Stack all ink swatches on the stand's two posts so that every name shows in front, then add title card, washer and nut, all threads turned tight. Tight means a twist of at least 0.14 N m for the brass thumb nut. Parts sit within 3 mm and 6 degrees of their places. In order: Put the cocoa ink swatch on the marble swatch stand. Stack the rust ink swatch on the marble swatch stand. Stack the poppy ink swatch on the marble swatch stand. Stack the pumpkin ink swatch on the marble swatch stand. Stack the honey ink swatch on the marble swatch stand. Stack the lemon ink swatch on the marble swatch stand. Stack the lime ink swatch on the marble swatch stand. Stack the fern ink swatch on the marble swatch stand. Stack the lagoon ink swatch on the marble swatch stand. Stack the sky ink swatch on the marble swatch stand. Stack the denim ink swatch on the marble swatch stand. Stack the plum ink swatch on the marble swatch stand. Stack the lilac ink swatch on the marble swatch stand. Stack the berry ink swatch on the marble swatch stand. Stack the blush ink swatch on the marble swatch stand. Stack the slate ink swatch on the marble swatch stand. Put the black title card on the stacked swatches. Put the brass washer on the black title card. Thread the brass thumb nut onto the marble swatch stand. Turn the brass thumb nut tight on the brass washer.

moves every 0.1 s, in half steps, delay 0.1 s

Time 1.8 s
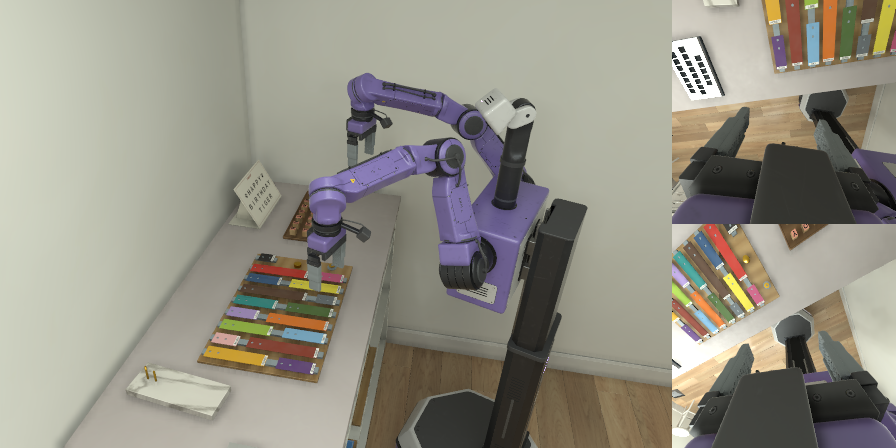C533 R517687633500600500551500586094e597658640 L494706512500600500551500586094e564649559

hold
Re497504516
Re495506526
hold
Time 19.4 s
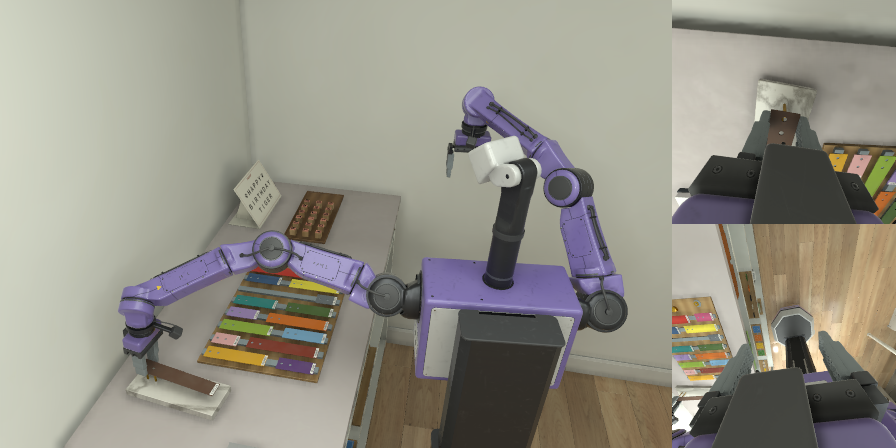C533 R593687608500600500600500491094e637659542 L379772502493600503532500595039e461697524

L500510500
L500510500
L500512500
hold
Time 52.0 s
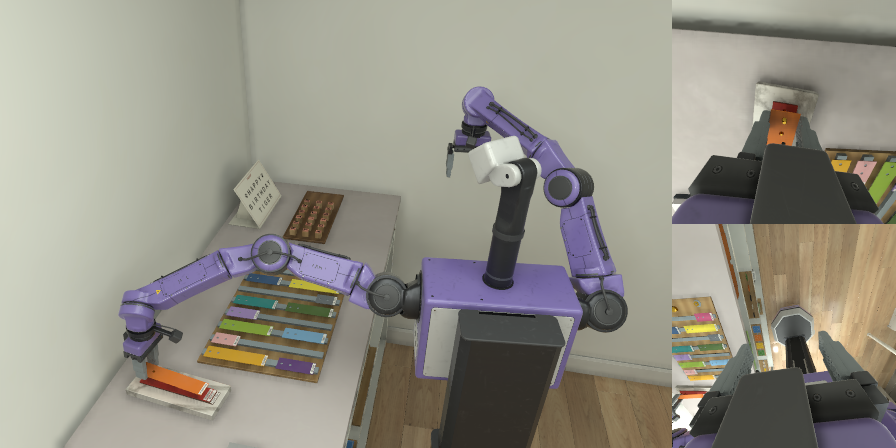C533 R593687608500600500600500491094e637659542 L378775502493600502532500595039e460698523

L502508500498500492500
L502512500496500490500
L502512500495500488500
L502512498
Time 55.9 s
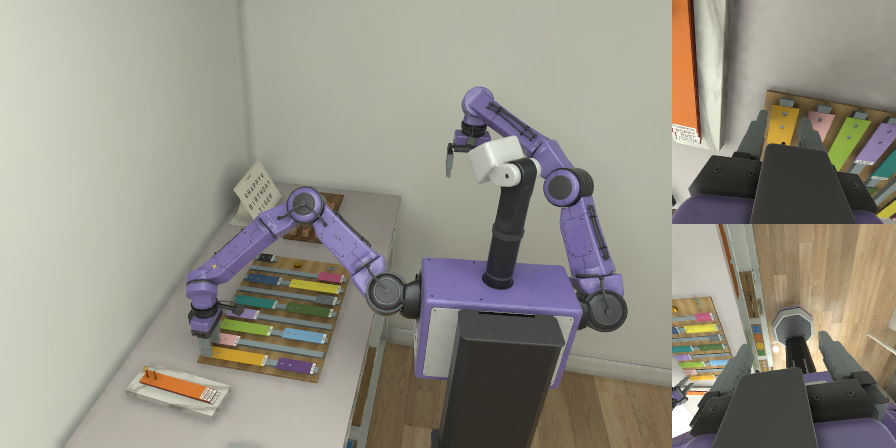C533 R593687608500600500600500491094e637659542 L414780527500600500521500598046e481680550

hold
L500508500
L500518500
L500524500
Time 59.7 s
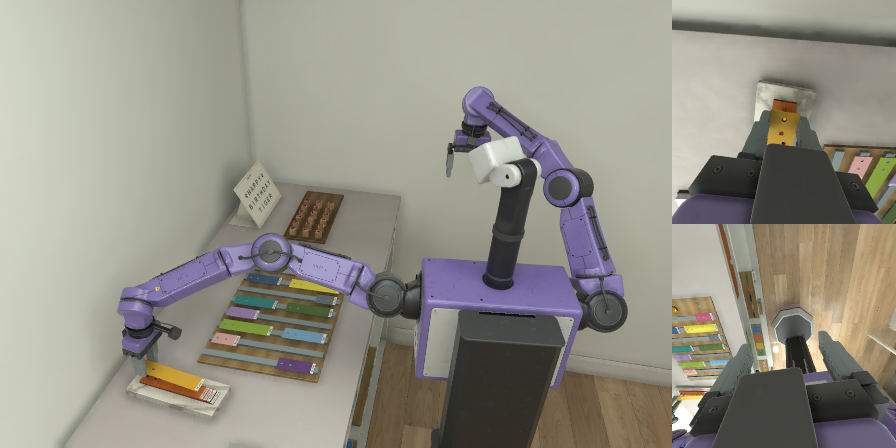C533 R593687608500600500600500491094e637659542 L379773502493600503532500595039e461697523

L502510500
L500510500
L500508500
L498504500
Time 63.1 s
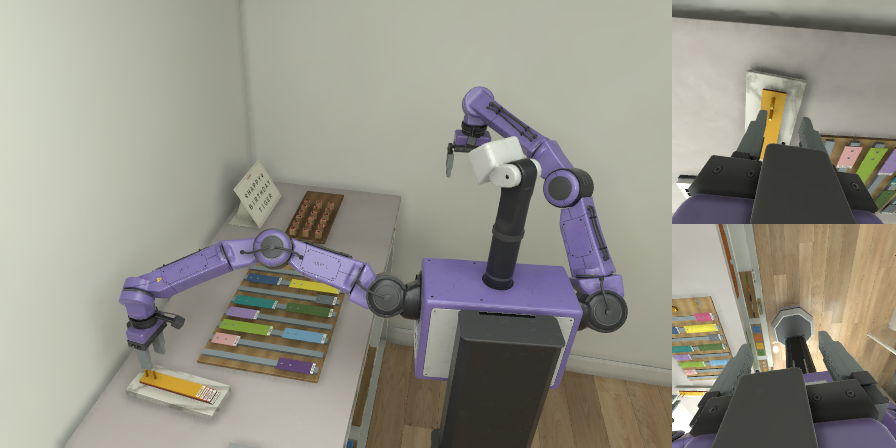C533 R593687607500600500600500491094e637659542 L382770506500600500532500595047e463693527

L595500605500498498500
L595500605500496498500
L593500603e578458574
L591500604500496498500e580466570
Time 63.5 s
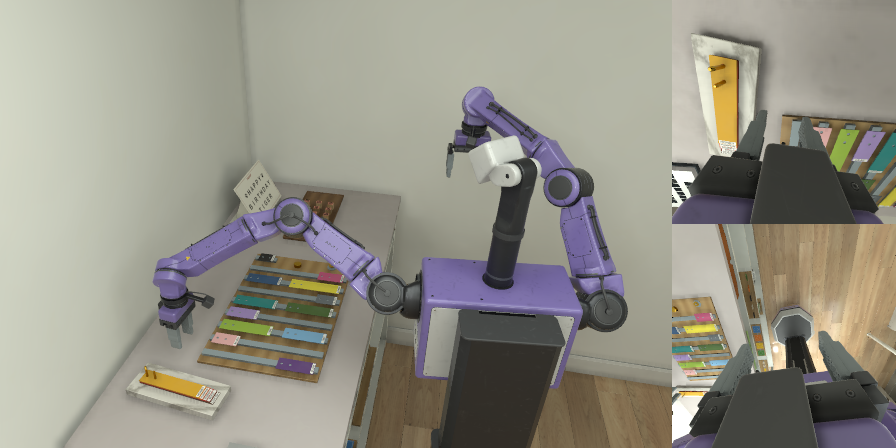C533 R593687608500600500600500491094e637659542 L399768525499600500530500595047e475681543

L591500604500496498500e581472564
L591500606502494498500e583472556
L593500605e585476550
L593500603500496500500
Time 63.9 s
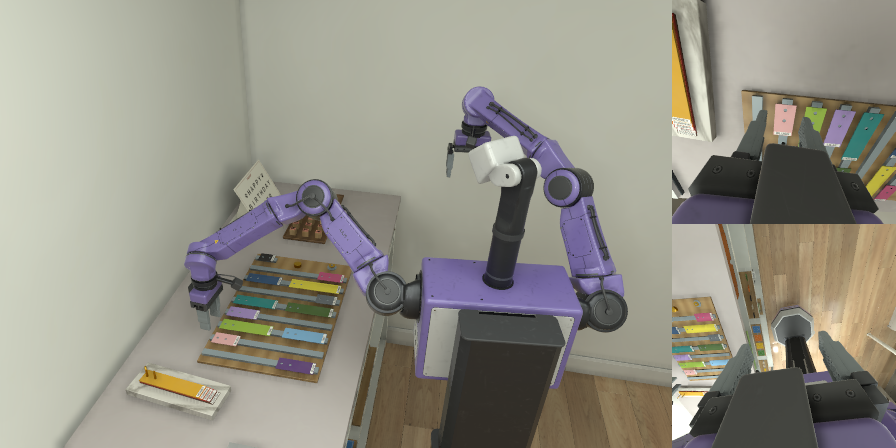C533 R593687608500600500600500491094e637659542 L414768543500600500528500596047e489676554

L593500603500496500500
L591500604500496500500
L591500604500496498500e582492530
L591500604500496498500e582498528
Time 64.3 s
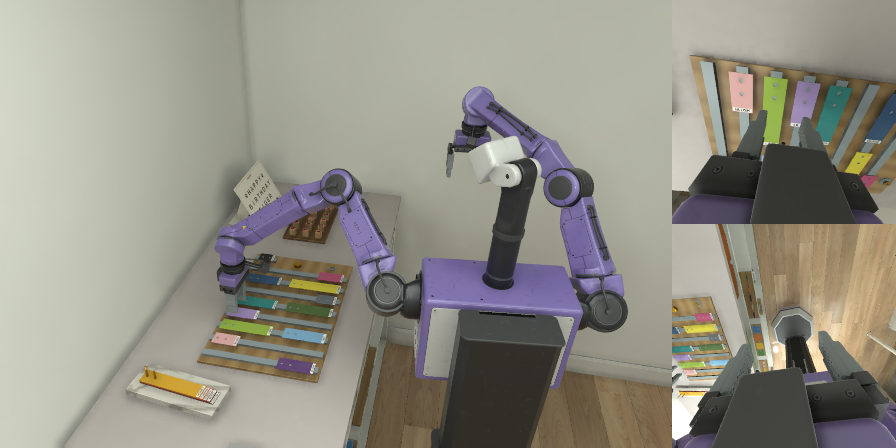C533 R593687608500600500600500491094e637659542 L430768561499600500525500597047e504673562

L591498604502496498500e579500524
L591500604502496498500e577502520
L591500604
L591504604500496500500
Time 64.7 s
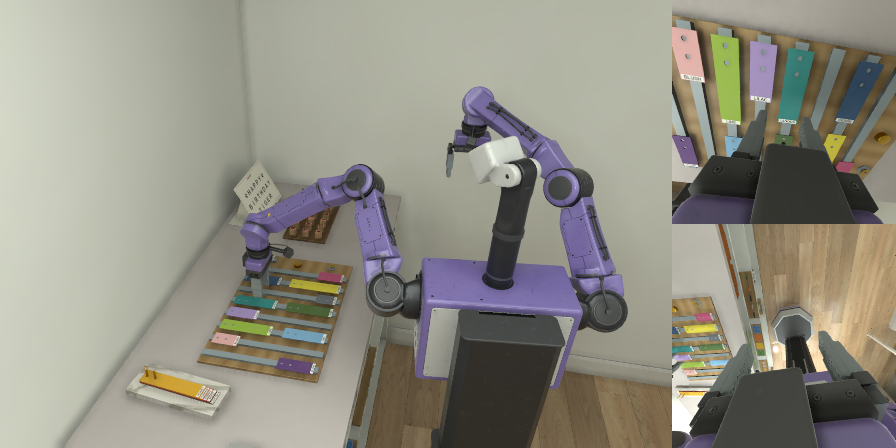C533 R593687608500600500600500491094e637659542 L445768578500600500523500597047e518672566

L589514602
L585526598e555524517
L570542581502498498500e537532520
L551554558
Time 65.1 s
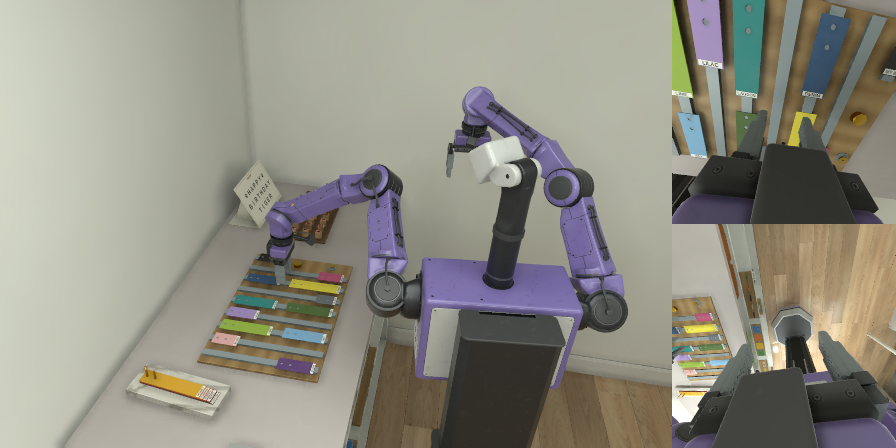C533 R593687607500600500600500491094e637659542 L459770594499600500521500598047e529675569

L528552531
L511540513500500500500
L502522502
hold
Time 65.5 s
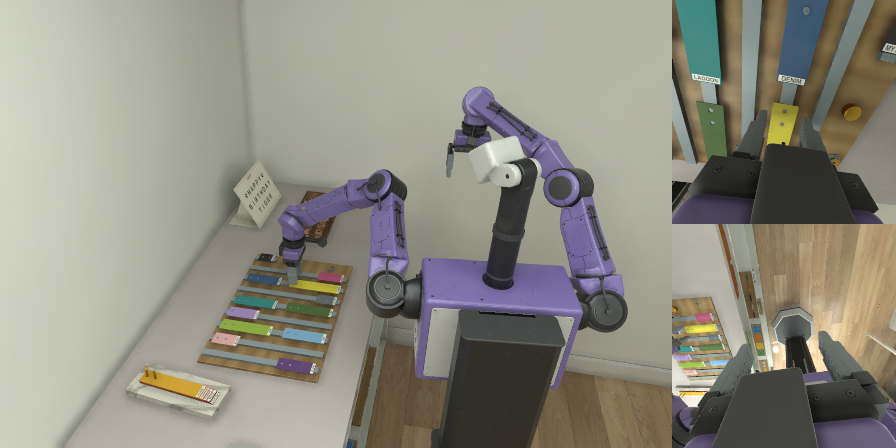C533 R593687608500600500600500491094e637659542 L467779604500600500520500598047e531680572

hold
hold
hold
L500510500
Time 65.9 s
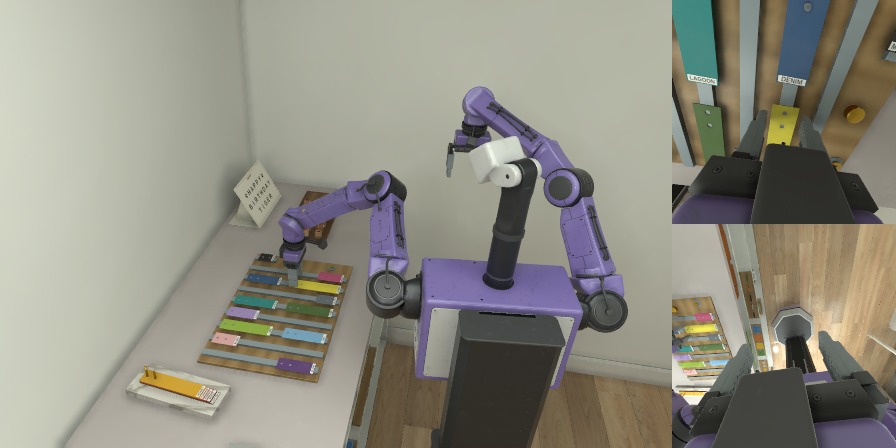C533 R593687608500600500600500491094e637659542 L467780604500600500520500598047e531680572

L500518500
L500524500
L500522500
hold
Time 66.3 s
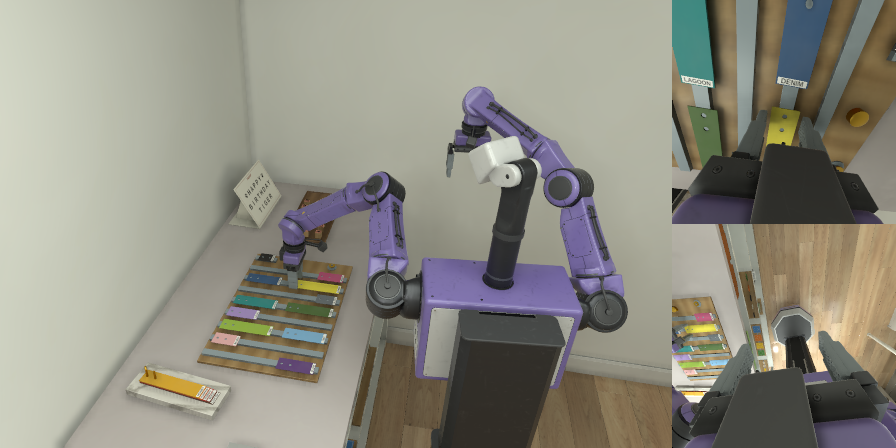C533 R593687608500600500600500491094e637659542 L467782604500600500520500598047e531682573

L500508500
hold
L500500500
hold
L500498500500500500487
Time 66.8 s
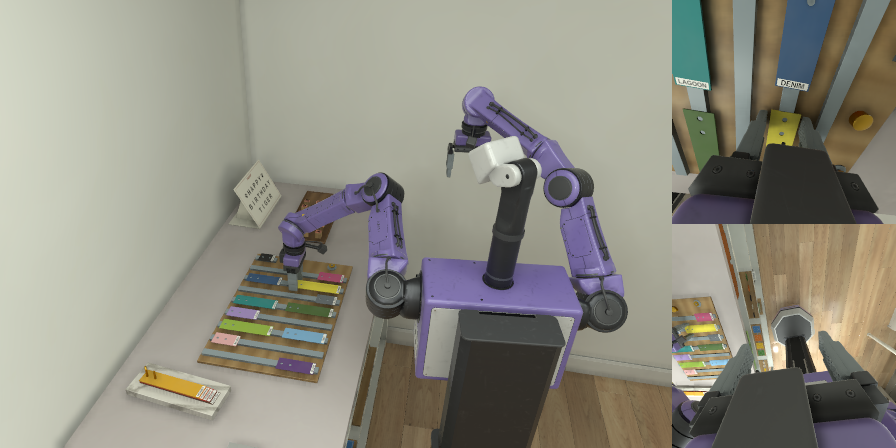C533 R593687608500600500600500491094e637659542 L467784604500600500520500598047e530683573

hold
hold
hold
L500488500500500500494
L500468500
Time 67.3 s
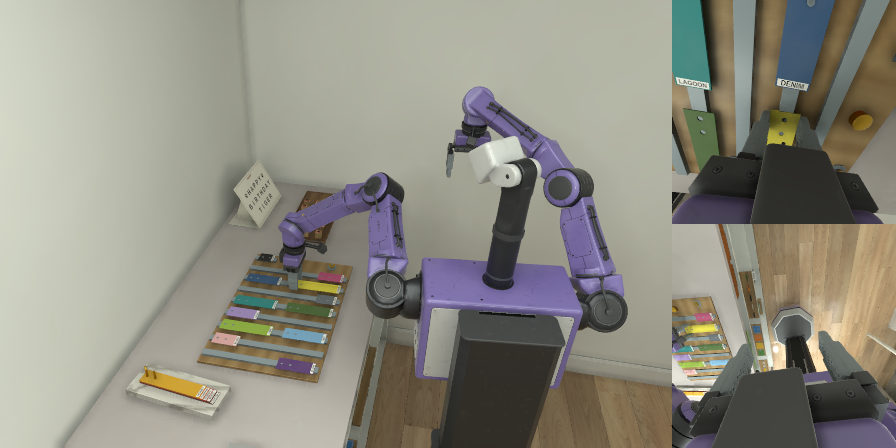C533 R593687608500600500600500491094e637659542 L467784604500600500520500598039e530682573

L489440489e509470484
L474418467e503458476
L451418440500500500500e489456473
L432440419500502500500e469462476
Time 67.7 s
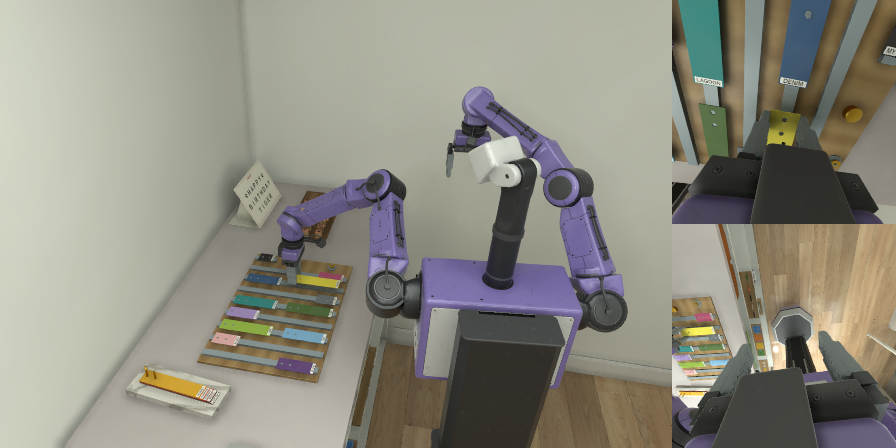C533 R593687608500600500600500491094e637659542 L466776602500600500520500598039e531678571

L417466402e451474480
L411488396500504502500e441482485
L408496392e433488485
L408500392500504504500e429494484
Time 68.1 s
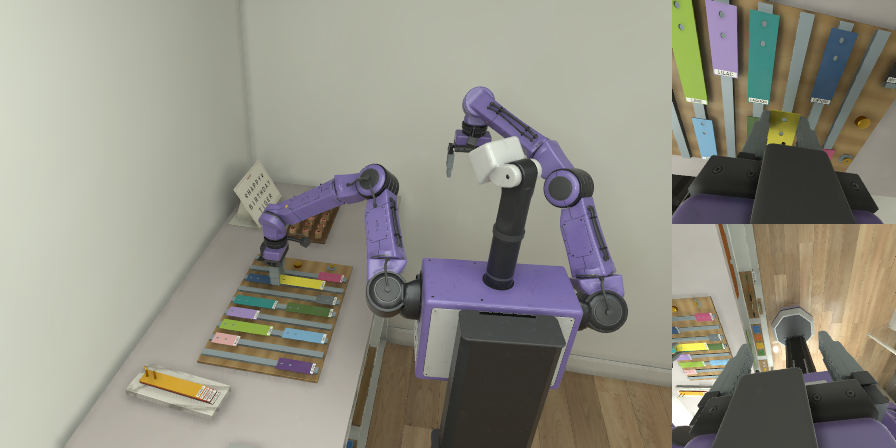C533 R593687607500600500600500491094e637659542 L453768587500600501522499598039e524673567

L408500392500504504500e425498482
L408500392500504504500e423500478
L406500393500504504500e421504474
L406500393500504504500
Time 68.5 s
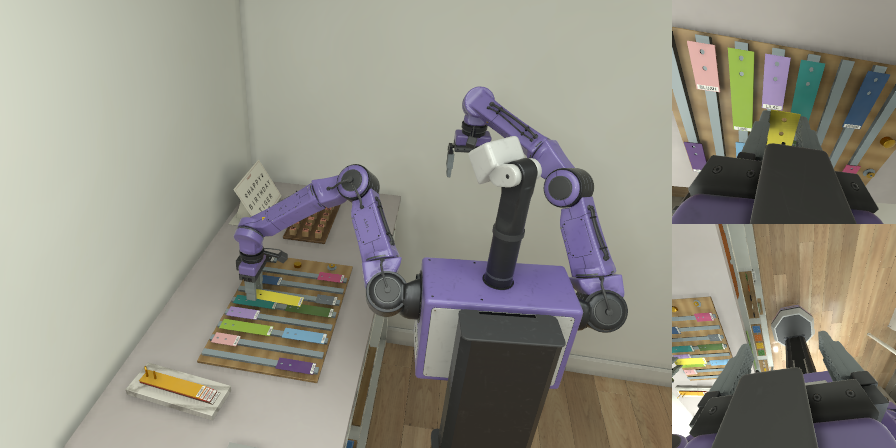C533 R593687608500600500600500491094e637659542 L437768569498600501524499597039e511672564

L406500393500504504500
L408500392500504504500
L408498392500504504500e418516456
L408498392500504504500e418522454
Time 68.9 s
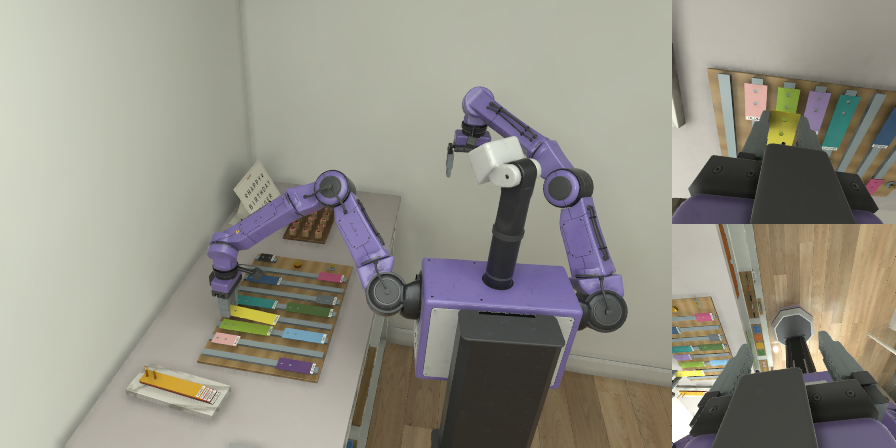C533 R593687608500600500600500491094e637659542 L421768551497600502526499596039e496673557

L408498392500504504500e421526450
L409500394500504504500
L409500394
L409500394500502504500
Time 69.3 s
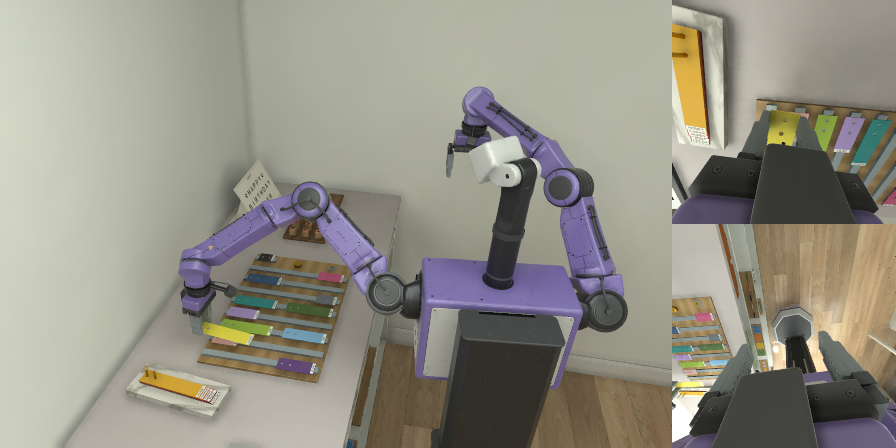C533 R593687608500600500600500491094e637659542 L406768532495600502529499596039e482677548

L406500393500502504500
L406500393500502504500
L413500400500502504500
L426504416500502504500
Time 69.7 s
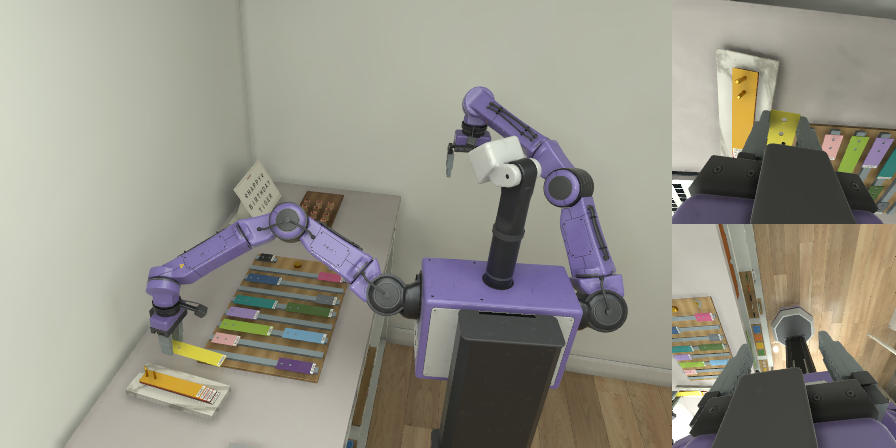C533 R593687608500600500600500491094e637659542 L390768514494600502530499595039e469684535

L445512439
L470518467
L487516489
L498510500
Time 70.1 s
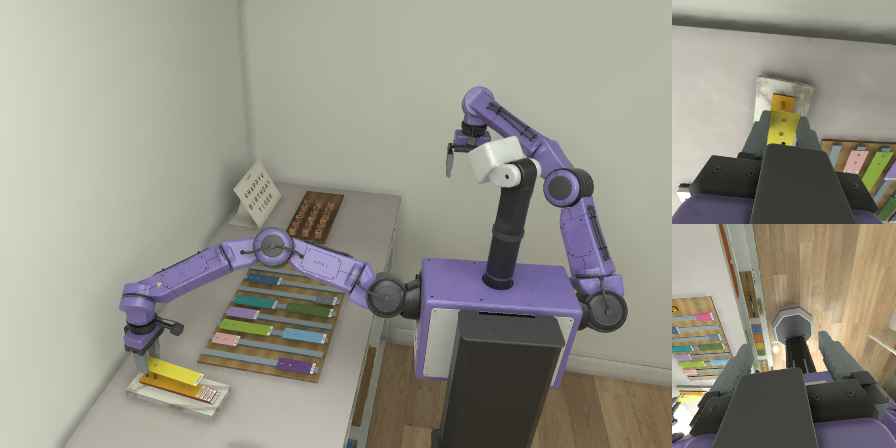C533 R593687607500600500600500491094e637659542 L380769502493600503531500595039e462694524

hold
hold
hold
hold
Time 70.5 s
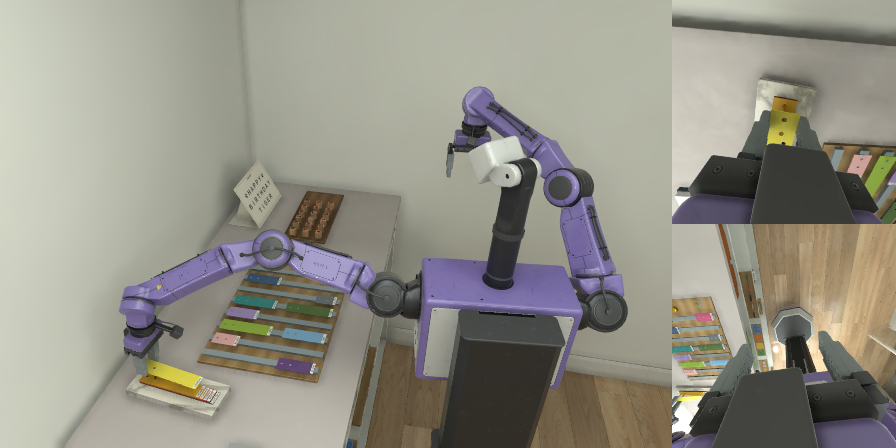C533 R593687608500600500600500491094e637659542 L379771502492600502531500595039e461695523

L498502500
L494506502500502500500
L494510502
L498510502
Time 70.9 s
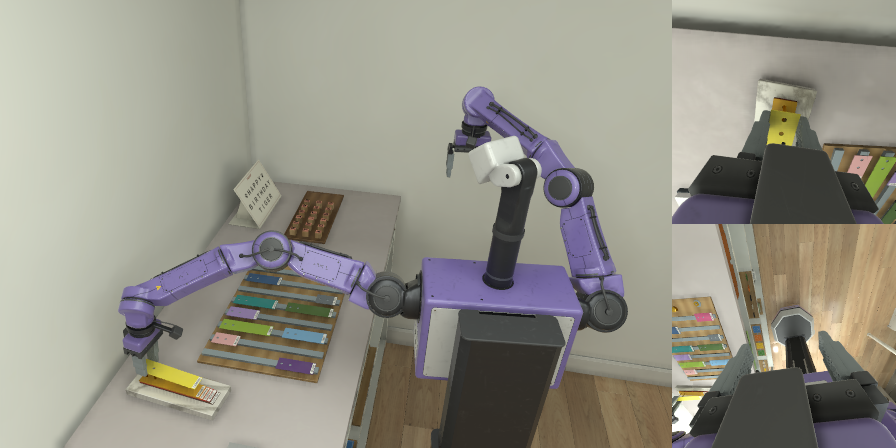C533 R593687608500600500600500491094e637659542 L379772502492600503531500595039e461695523

L500510500
L502510500
L502512500
L500510500
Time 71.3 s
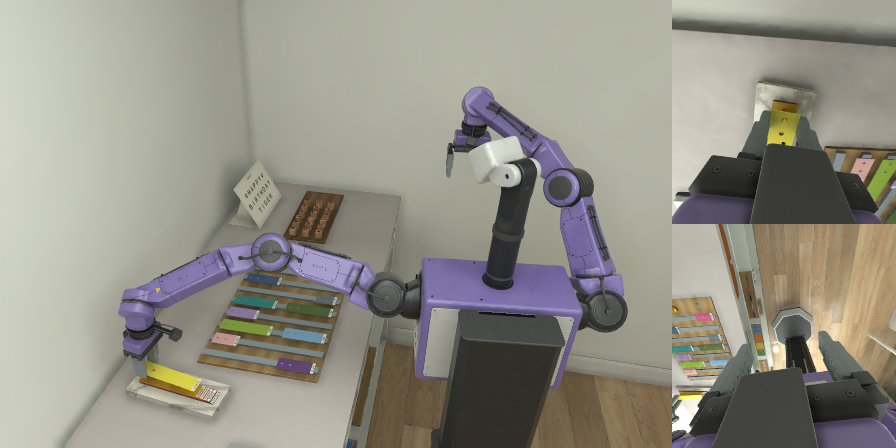C533 R593687608500600500600500491094e637659542 L379774502492600503532500595039e461696523

L498506500
L496502500
L496502500
L500506500500500496500
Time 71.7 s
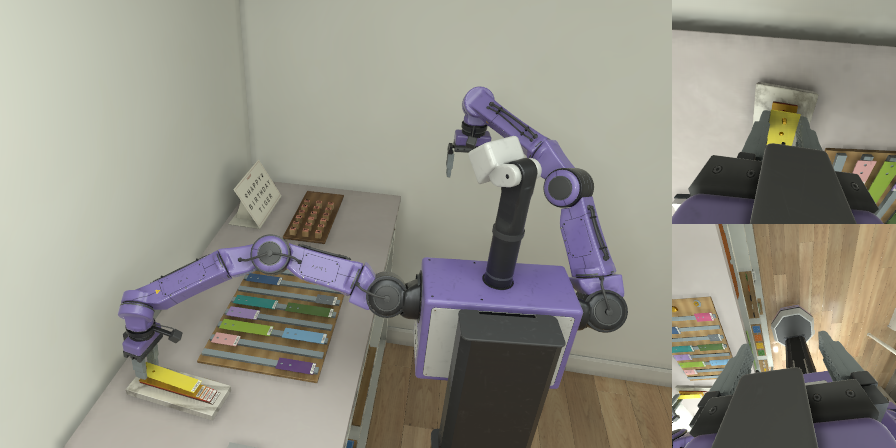C533 R593687608500600500600500491094e637659542 L378775502493600503532500595039e460697522

L502508500498500492500
L502512500495500488500
L502512500495500488500
L502514498
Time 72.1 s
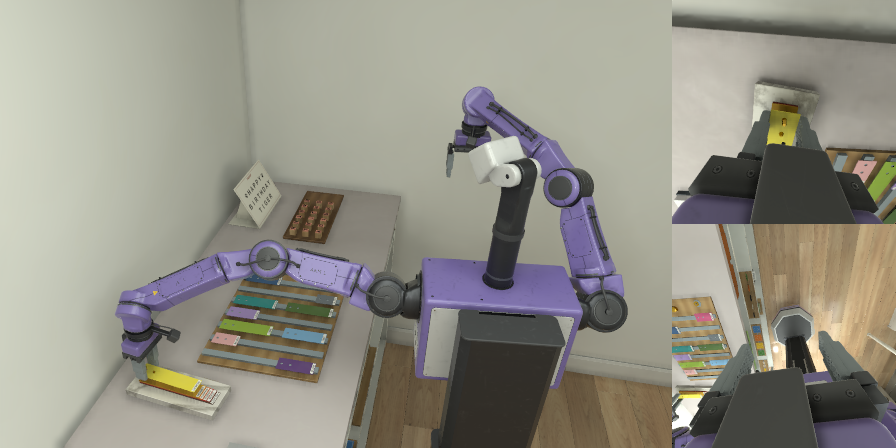C533 R593687608500600500600500491094e637659542 L378776502496600501532500595039e459700521

L502512500
L502512500
L502512500
L502514498
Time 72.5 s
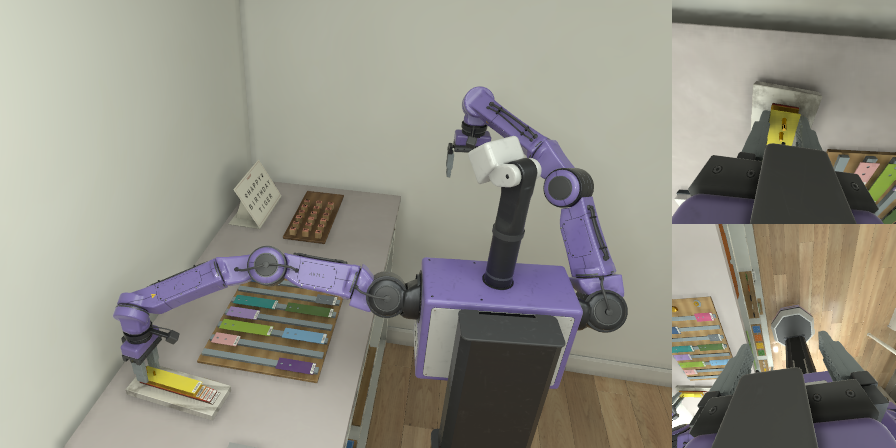C533 R593687608500600500600500491094e637659542 L379779502500600500532500595039e459703519

L500514498
hold
hold
hold
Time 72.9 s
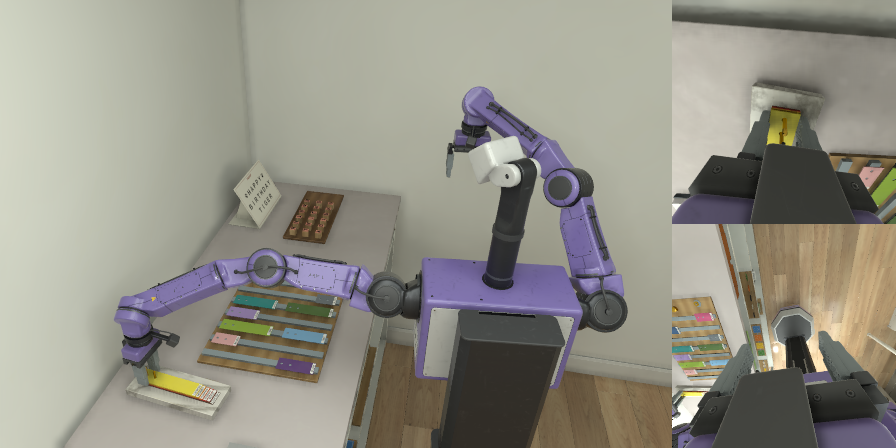C533 R593687608500600500600500491094e637659542 L379781502500600500532500595039e458704519

L500500500500500500510
L500500500500500500508
hold
hold
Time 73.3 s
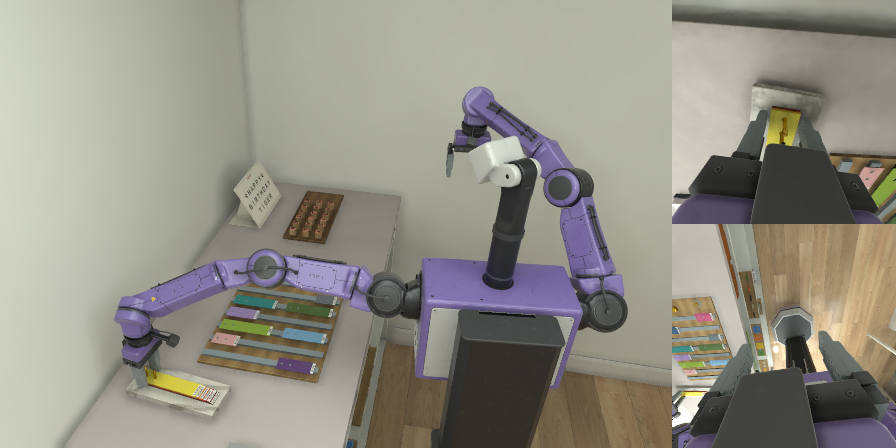C533 R593687608500600500600500491094e637659542 L379781502500600500532500595047e458705518

L502494502
L502476500
L502454502
L511440511
L521438527500498500500
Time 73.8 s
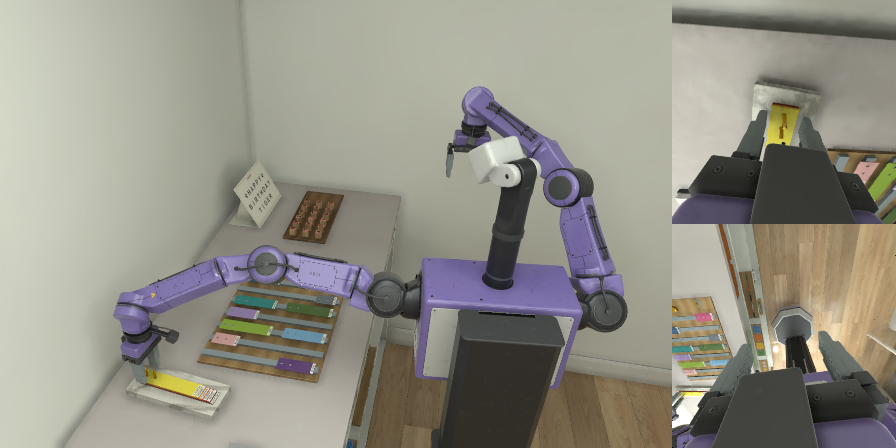C533 R593687608500600500600500491094e637659542 L379778502500600500532500595047e459703519

L543450556500496500500e533430566
L564468583500494498500
L581486604500494498500
L590496612500494498500
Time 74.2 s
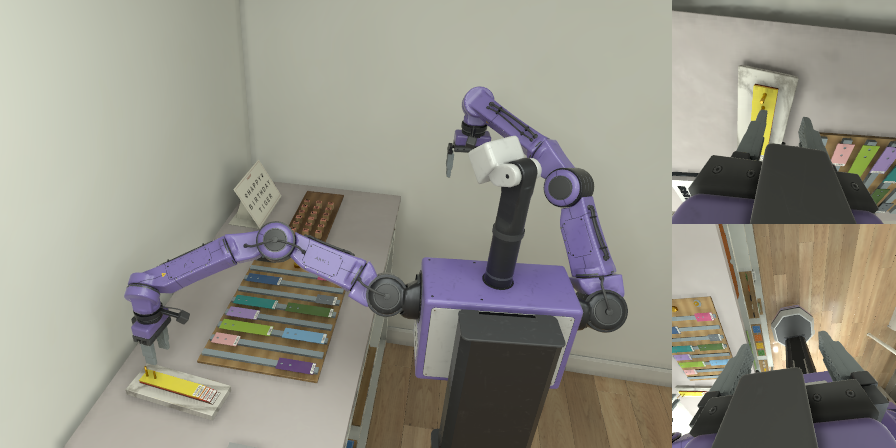C533 R593686607500600500600500491094e637659542 L384769509499600500530500595047e463692528

L592498614500492498500
L590500612500492498500
L590502612500492498500e576464574
L588506612500492498500e578474570
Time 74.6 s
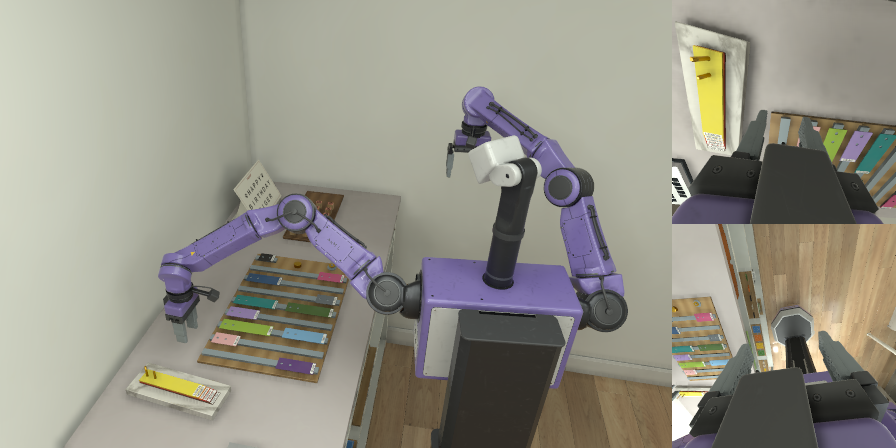C533 R593687608500600500600500491094e637659542 L401768531500600500525500597047e475681543

L588514612500492500500e575482566
L583526606500494500500e567490557
L568542585500496498500e546502544
L547554560500496498500e524516531
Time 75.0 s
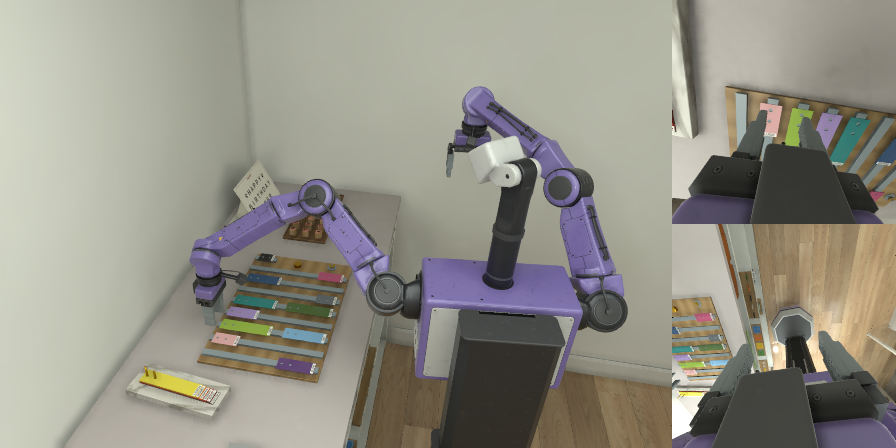C533 R593687608500600500600500491094e637659542 L414770547499600500522500598047e488677555

L526552531
L509540514
L502522504502500500500
hold
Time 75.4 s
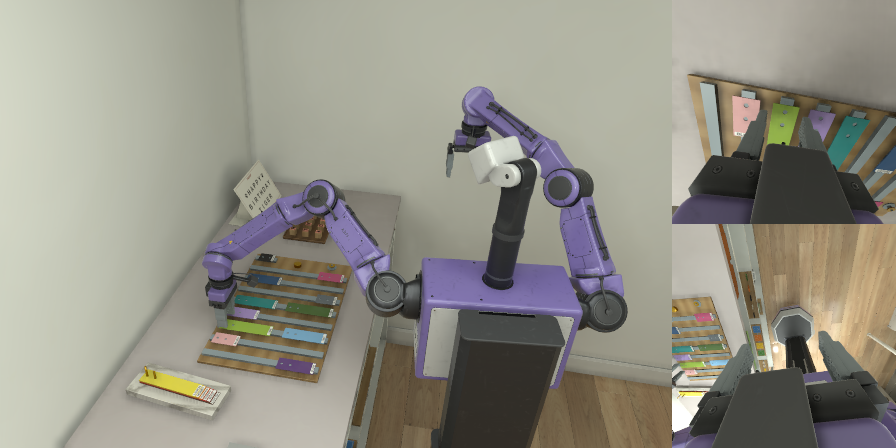C533 R593687608500600500600500491094e637659542 L420780555500600499520501598047e491680559

hold
hold
hold
L500510500
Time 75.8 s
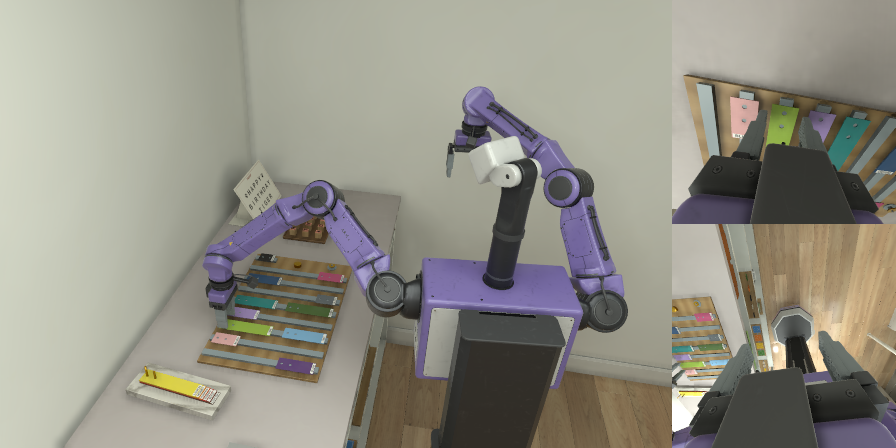C533 R593687608500600500600500491094e637659542 L420780555500600500520500598047e491680559

L500518500
L500524500
L500522500
hold
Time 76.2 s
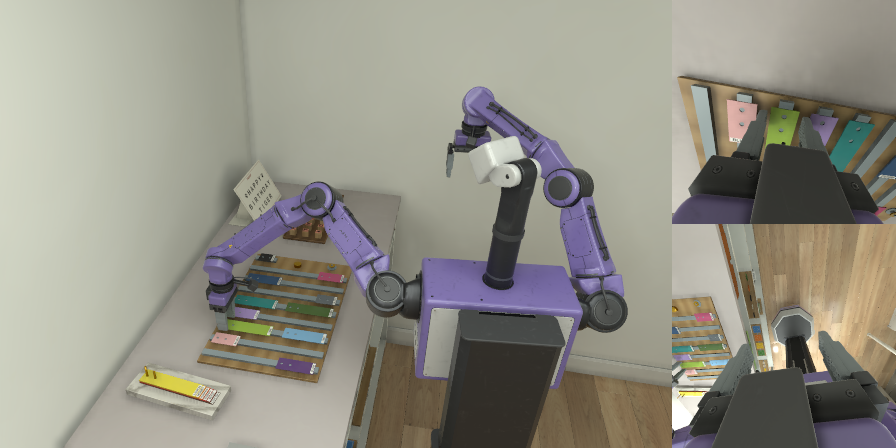C533 R593687608500600500600500491094e637659542 L420783555500600500520500598047e490681559

hold
hold
L502500500500500500487
hold
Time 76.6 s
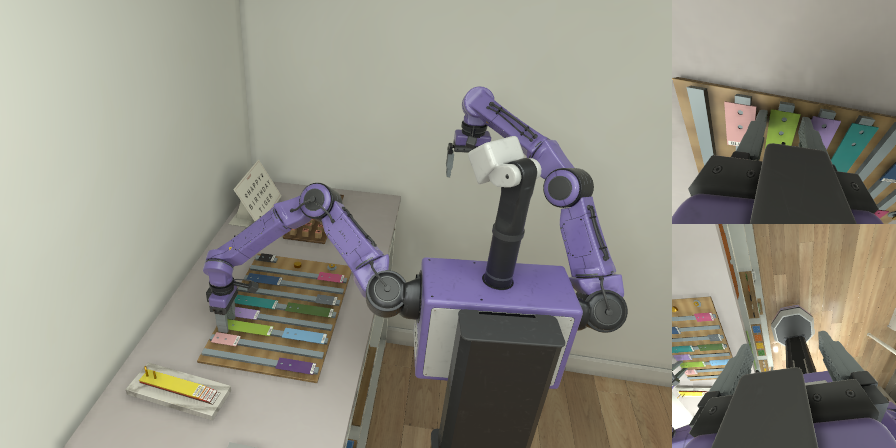C533 R593687608500600500600500491094e637659542 L420784555500600500520500598047e489682559

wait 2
L500496500500500500494
L500480498
L498460496
L487434483
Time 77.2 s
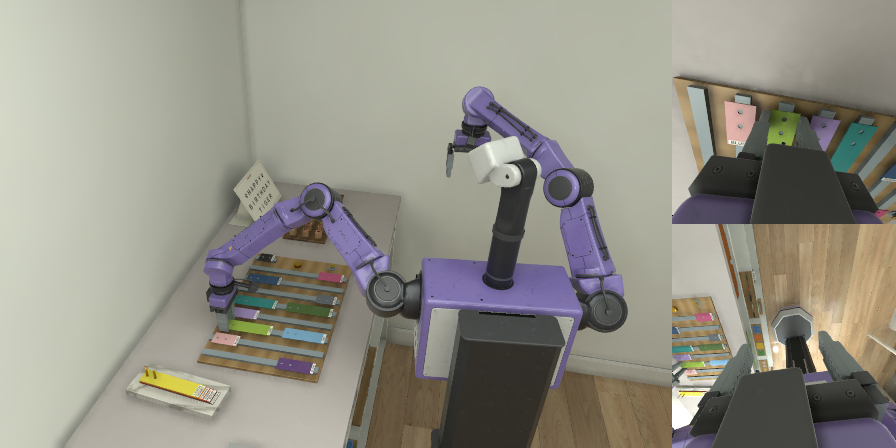C533 R593687608500600500600500491094e637659542 L420784555500600500520500598039e490681559

L474418463500502500500e503470482
L453426436500504502500e483480471
L438446417e464492462
L427474404500506504500e446506453
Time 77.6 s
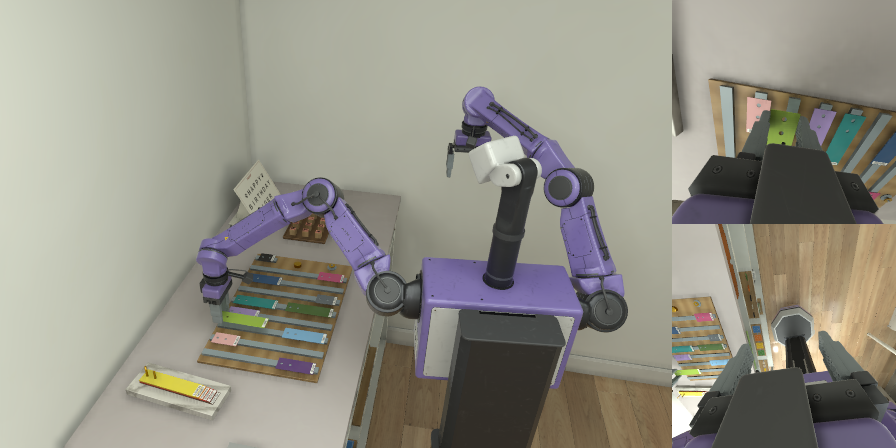C533 R593687608500600500600500491094e637659542 L417773552500600500521500598039e490677556

L423490398500506504500e437516447
L421498396502508506500e435522443
L423500394502508506500
L421500394500508508500
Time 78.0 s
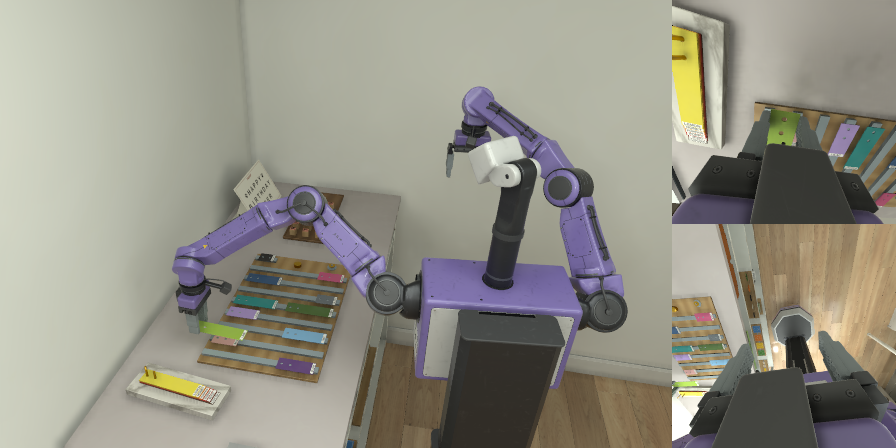C533 R593687608500600500600500491094e637659542 L403768534498600501525499597039e480678547

L421500396500508506500
L421500396500506506500
L423502400500506506500
L431504409500504506500
